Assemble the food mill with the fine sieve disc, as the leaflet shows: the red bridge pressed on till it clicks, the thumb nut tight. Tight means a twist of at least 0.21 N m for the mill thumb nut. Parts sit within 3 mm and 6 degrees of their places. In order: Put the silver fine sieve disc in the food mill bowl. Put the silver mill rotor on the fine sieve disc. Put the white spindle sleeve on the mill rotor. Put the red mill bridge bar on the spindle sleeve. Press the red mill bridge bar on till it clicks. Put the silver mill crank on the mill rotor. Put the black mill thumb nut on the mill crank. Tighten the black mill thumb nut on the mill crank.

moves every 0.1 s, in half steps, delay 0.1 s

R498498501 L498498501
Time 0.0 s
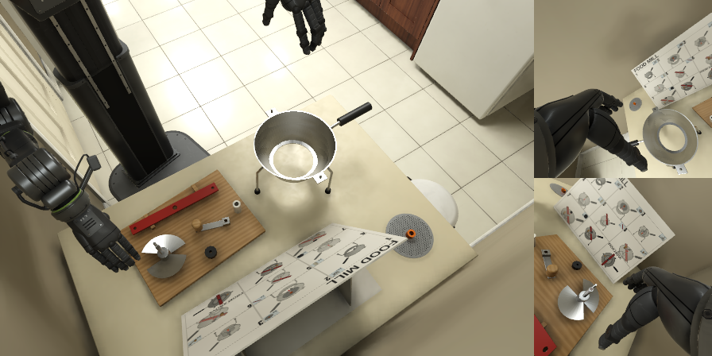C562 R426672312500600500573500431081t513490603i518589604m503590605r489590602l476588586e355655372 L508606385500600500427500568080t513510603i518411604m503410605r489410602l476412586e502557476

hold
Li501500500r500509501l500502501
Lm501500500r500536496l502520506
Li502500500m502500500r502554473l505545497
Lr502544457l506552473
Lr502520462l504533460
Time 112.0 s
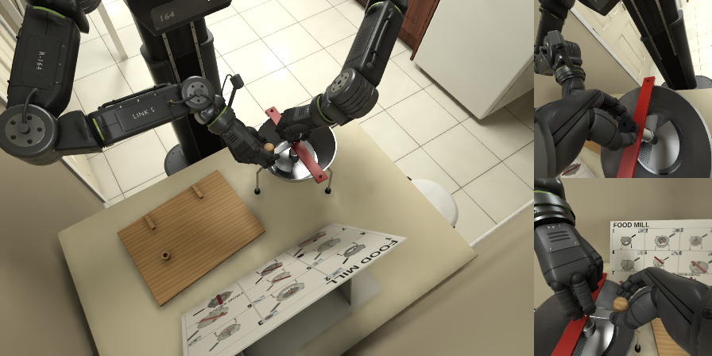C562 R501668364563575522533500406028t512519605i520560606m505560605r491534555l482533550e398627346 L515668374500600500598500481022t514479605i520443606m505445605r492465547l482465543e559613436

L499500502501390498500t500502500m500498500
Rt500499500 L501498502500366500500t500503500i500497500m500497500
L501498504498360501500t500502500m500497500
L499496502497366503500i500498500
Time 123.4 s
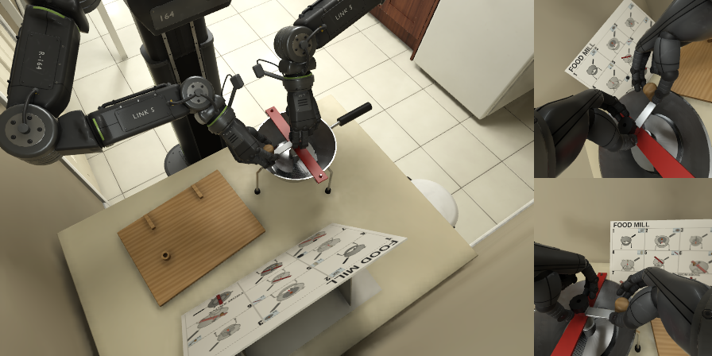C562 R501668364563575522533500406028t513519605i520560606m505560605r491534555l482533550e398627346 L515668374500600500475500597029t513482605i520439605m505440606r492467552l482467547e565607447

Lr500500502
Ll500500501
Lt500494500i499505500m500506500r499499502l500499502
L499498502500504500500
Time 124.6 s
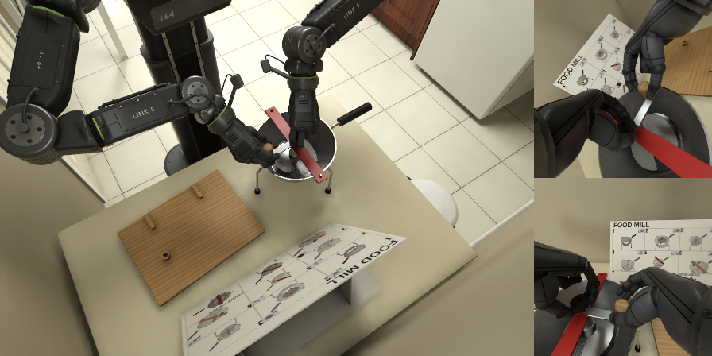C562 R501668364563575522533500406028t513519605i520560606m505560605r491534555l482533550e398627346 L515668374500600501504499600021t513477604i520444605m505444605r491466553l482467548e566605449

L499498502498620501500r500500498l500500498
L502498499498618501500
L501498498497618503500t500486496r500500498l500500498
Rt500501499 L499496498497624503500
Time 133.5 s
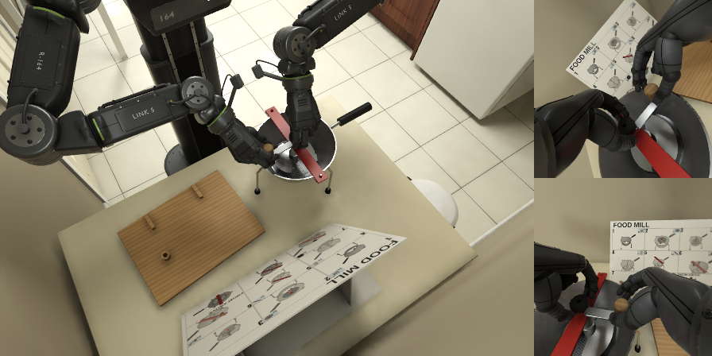C562 R501668364563575522533500406028t512519604i520560606m505560605r491534555l482533550e398627346 L515668374500600500474500597029t512482605i520439606m505440606r491466554l482467549e565606446

L499500502t500499500i500501500m500501500
Lt500494500i500506500m500506500r500500501
L502500501500504500500
L501500502500506500500t500499500i500506500m500506500
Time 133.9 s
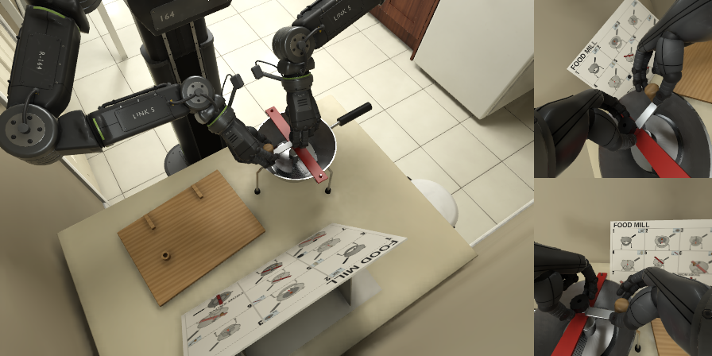C562 R501668364563575522533500406028t512519604i520560606m505560605r491534555l482533550e398627346 L515668374500600500474500596024t512480605i520443606m506443606r491466555l482467550e565606446

L501500502500508500500t501494498i499502499m500501499
L499500502500514500500t501488497i499504499m500503498r500500498l500500498
L499500502500522500500t501482495i499506498m499505497
L499498502500548500500t501484496r500500497l501500498
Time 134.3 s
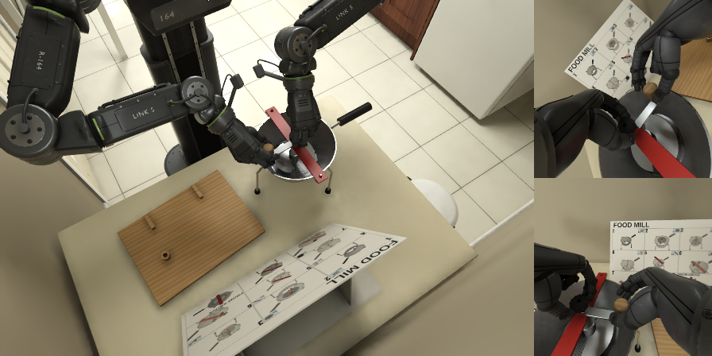C562 R501668364563575522533500406028t512519604i520560606m505560605r491534555l482533550e397627346 L515668374500600500479500598022t513479604i520444606m506445605r491466555l482467549e565606447

L499500502500582500500t501484496i499508498m500506498l501499498
Re502500501 L499500502500608500500r500500498e511458528
L499500502500618500500t500485496r500500498l500500498
L502498501498618501500r500500498l500500498
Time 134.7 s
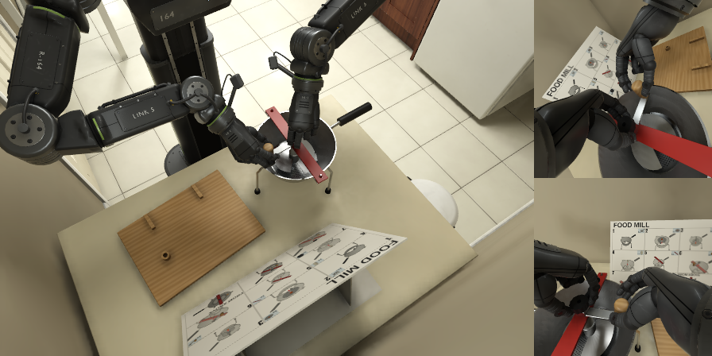C562 R501668364563575522533500406028t512519604i520560606m505560605r491534555l482533550e398627346 L515668374501600502522498598020t513478604i520444606m505445605r492466552l482466547e567603451

L502498499498616501500
L501498496497616503500r500500498l500500498
L499498498497622503500
L498498501498630506500
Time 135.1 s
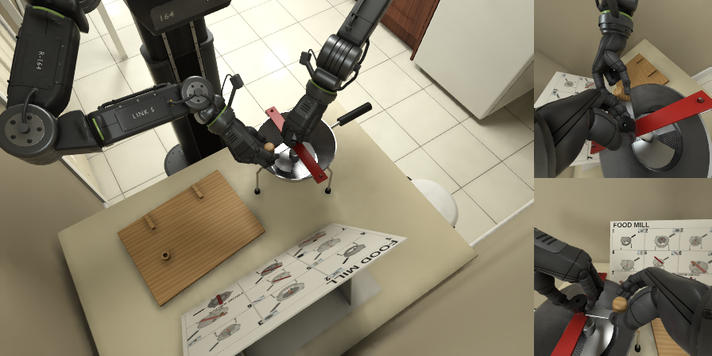C562 R501668364563575522533500406028t512519604i520560606m505560605r491534555l482533550e398627346 L516668374502600501575497566020t513478604i520444606m506445605r492467550l482466544e566600450

L498498501498636506500t499485496r500499499l500499499e465550424
L496498501501638504500
L496498501501608504500e458510422
hold
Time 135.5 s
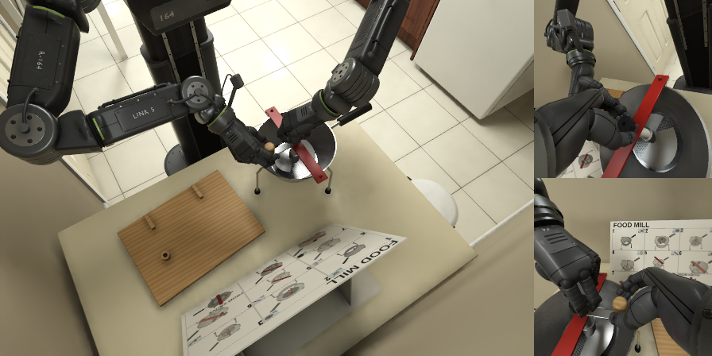C562 R501668364563575522533500406028t512519604i520560606m505560605r491534555l482533550e398627346 L516668374501600500600499500020t513477604i520444606m506444605r492466548l482465543e562608441

L497496503499530502500t499486496i498509497m499507497r500499499
hold
hold
L499498502
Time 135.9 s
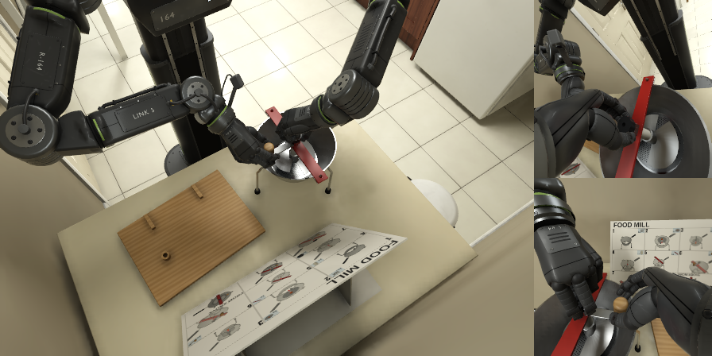C562 R501668364563575522533500406028t512519604i520560606m505560605r491534555l482533550e398628346 L515668374500600500598500480020t512477604i520444605m505444605r492465548l482465543e559608435

hold
L498498501500498500500t500491498i500505499m500504499
L499498502500496500500t500499500i500501500m500501500
L499498502500478500500t500501500i500499500m500499500
L499500502501438498500t500501500i499499500m500498500
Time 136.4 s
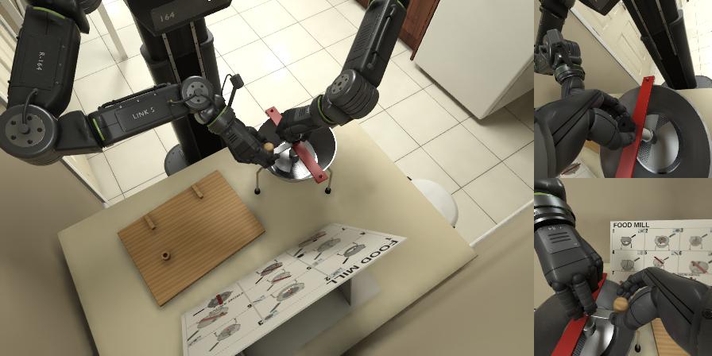C562 R501668364563575522533500406028t512519604i520560606m505560605r491534555l482533550e397628346 L515668374500600500599500483023t512479605i520443606m505443606r492465548l482465543e559608435

L499500502501398498500t500502500i500498500e537480569
L501500502500368500500t500502500i500498500m500498500
L501498502498362501500t500503500i500498500m500498500e531442569
L499496502497370503500
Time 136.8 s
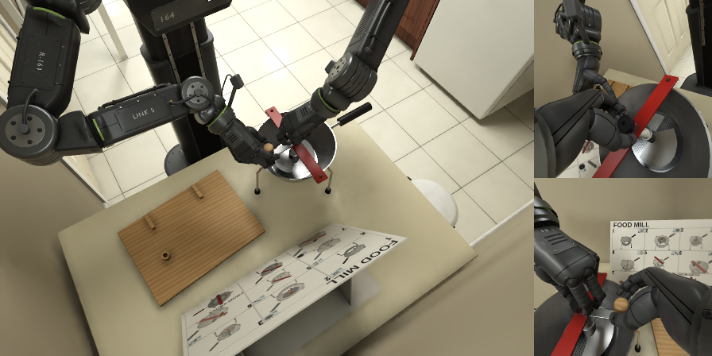C562 R501668364563575522533500406028t512519604i520560606m505560605r491534555l482533550e397628346 L516669374502600501590497543028t512481605i520439606m505441606r492465548l482465543e565603446

L497494503497382503500e505428526
L493496504497388503500e505474520
L493498504497388503500e506520516
L495496503498380501500
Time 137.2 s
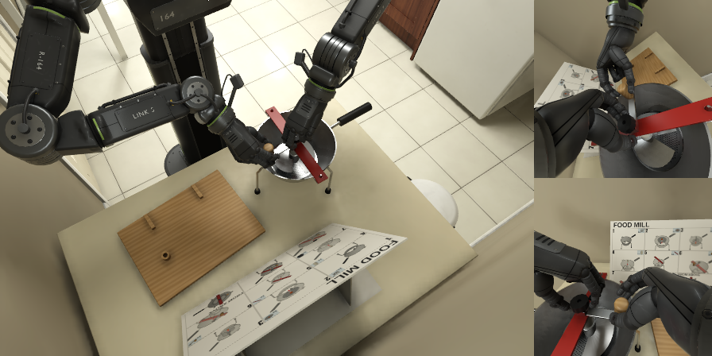C562 R501668364563575522533500406028t512519604i520560606m505560605r491534555l482533550e397628346 L516669374502600502554498584030t512482605i520439606m505440606r492465548l482465543e566595449

L499494498496368501500r500501502l500500501
L501492496494368500500r500502503e487540457
L499494496492402500500e483522456
L499496498494444498500r500500502l501502503
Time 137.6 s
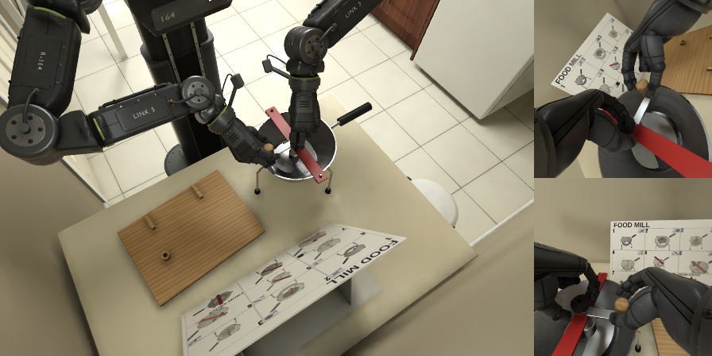C562 R501668364563575522533500406028t512519604i520560606m505560605r491534555l482533550e398628346 L516668374499600502489498599030t512482605i520439606m505440606r492466550l482465544e566602449

Lm501500500r500500502
Ll500501502
Lr500500502l500500501
Ll500500501
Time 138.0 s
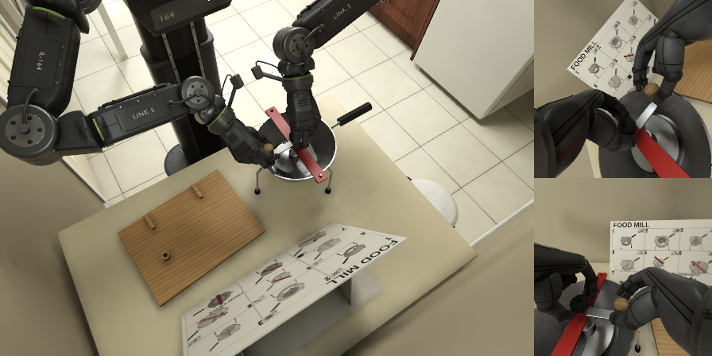C562 R501668364563575522533500406028t512519604i520560606m505560605r491534555l482533550e398628346 L516668374500600500473500596030t512482605i520439606m505440606r492467552l482467547e564603445

Lr500500502l501501502e501522504
Lr500500502e503552513
Le501578519
Ll500500501e499592525
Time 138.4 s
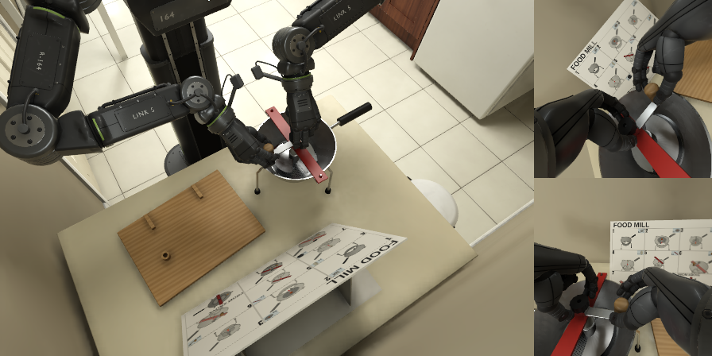C562 R501668364563575522533500406028t512519604i520560606m505560605r491534555l482533550e397628346 L515668373500600500474500596030t512482605i520439606m505440606r492467554l483468549e565606446

Lt500499500r500500501e493598525
Le485600523
Ll500499501e481594522
hold
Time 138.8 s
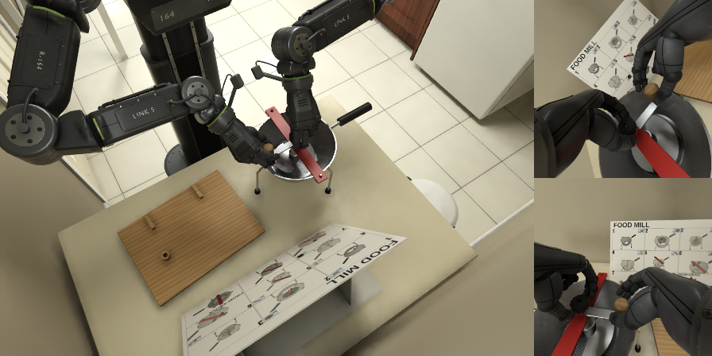C562 R501668364563575522533500406028t512519604i520560606m505560605r491534555l482533550e397627346 L515668374500600500474500596029t512482605i520439606m505440606r492467555l482468549e564620449

hold
hold
hold
hold
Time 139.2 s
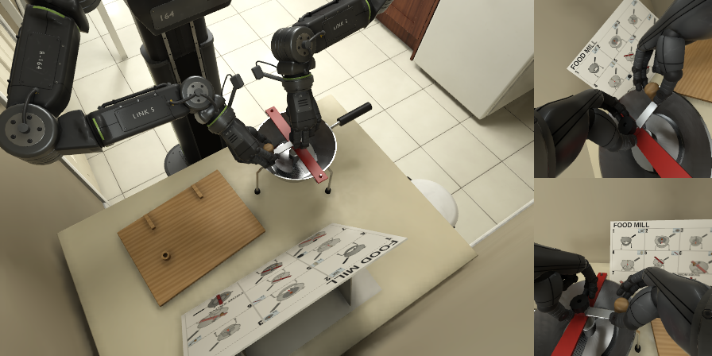C562 R501668364563575522533500406028t512519604i520560606m505560605r491534555l482533550e397627346 L516668374500600500473500596029t512482605i520439606m505440606r492467555l482467550e562628451

L498498501500502500500t500494500i500506500m500505500
L498498501500506500500m500506500
L498498499500508500500t500499500i500506500m500506500e504486499
L498498499500510500500t501495499i500502499m500501499e508478500
L498500499500516500500t501488497i499504498m500503498r500499498l500500498e512468501
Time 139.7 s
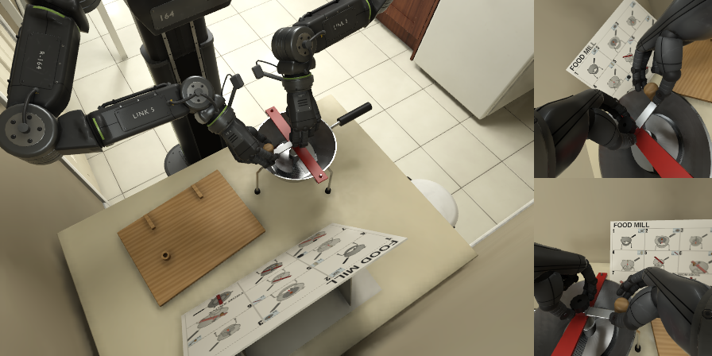C562 R501668364563575522533500406028t512519604i520560606m505560605r491534555l482533550e398627346 L515668374500600500476500597024t512481605i520444606m506445606r492467555l482467550e563627451

L498500501500528500500t502482495i499505498m499505497r500500497
L498498501500560500500t502482495i499506499
L498498501500596500500r500500498l501500498
L499498502500622500500t501484495i499507498r500500498
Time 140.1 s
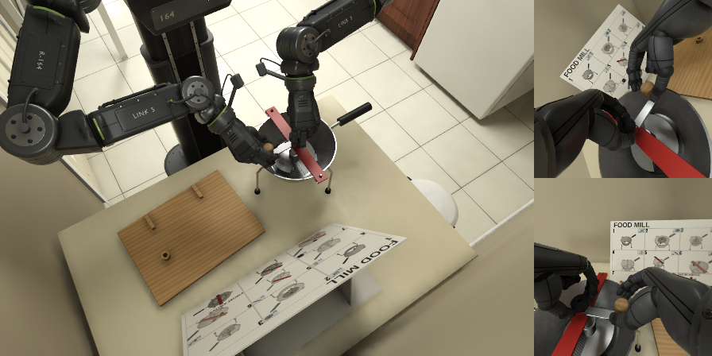C562 R501668364563575522533500406028t512519604i520560606m505560605r491534555l482533550e398628346 L515668374500600501496499600021t513478605i520444605m505445605r492467553l482467548e565622454

L500498500499634502500t501485496r500500498l501500498
L498498499497636503500m501506498r500500498l500500498
L499496498497636503500
L499496498497638503500t500486496r500500498l500500498
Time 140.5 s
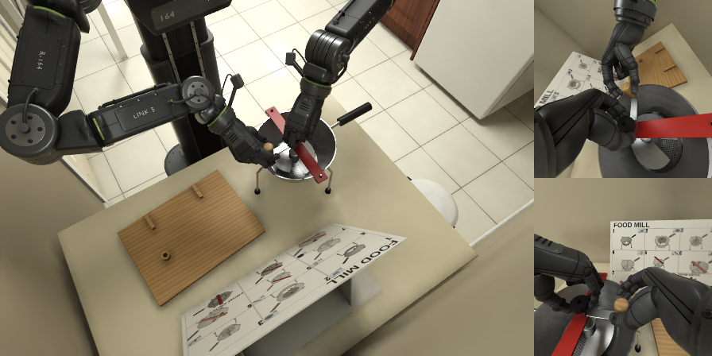C562 R501668364563575522533500406028t512519604i520560606m505560605r491534555l482533550e397628346 L515669374502600502555498583021t513478604i519443605m505445605r492467551l483467546e567618455

L498496499499640504500e470502421
L496496501501642504500e462490406
L495496503501634504500t499486496r499499499l500499499e458464399
L495496503501598502500
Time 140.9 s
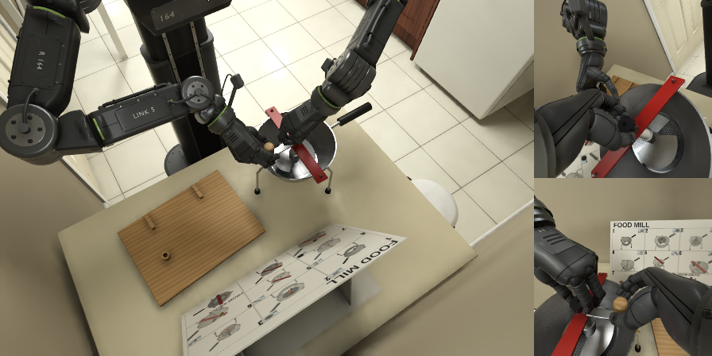C562 R501668364563575522533500406028t512519604i520560606m505560605r491534555l482533550e398627346 L516669374501600500597499524021t513478604i520443605m506444605r492467549l482467544e563618446

L497496503499558502500
L499496504500524500500
Lt499491498i500506499m500504499r500499499l500499499
hold
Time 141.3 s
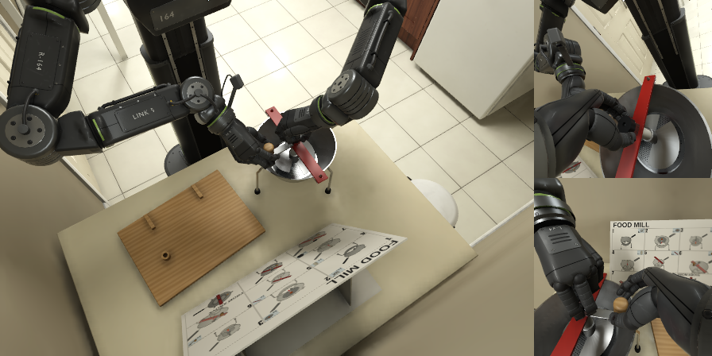C562 R501668364563575522533500406028t512519604i520560606m505560605r491534555l482533550e398627346 L515668373500600500598500481021t513478604i520443605m506444605r491466548l482466544e559614436

Lr500499499
Lt499491498i499505499
L499498502500498500500t500496499i500502499m500502499e499492496
Rt500501500 L499498502500494500500t501500500i500499500m500499500e501482496
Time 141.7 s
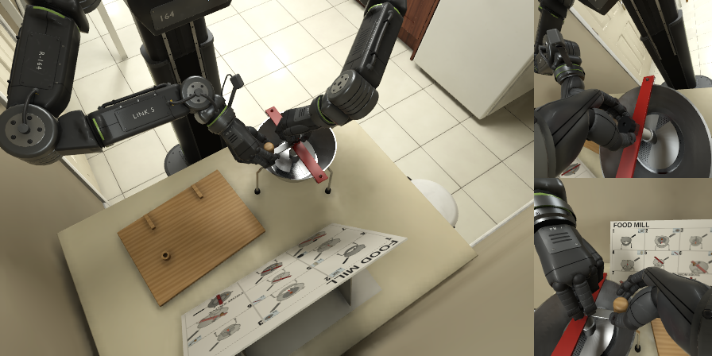C562 R501668364563575522533500406028t512519604i520560606m505560605r491534555l482533550e397627346 L515668374500600500598500480022t512478604i520444606m506444605r491465547l482465543e559614436

L499498502500462500500t500501500i500499500e514476516
L499498502501420498500t500502500i500498500m500498500
L499500502501384498500t500502500i500498500m500498500
Rt500499500 L501498504498364499500t500503500i500497500m500497500
